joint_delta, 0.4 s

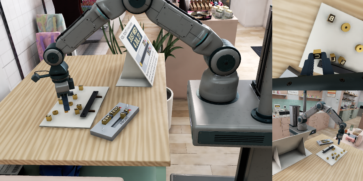R joints -6 47 4 79 -4 54 -14, 663 95 84, 1 0 -100, 42 -91 0, 17. Torso joints 559. Base. Camera 253 916 629, 13 -86 -49, -99 -11 -6

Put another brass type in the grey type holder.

R413407389688597410900493 B500500500
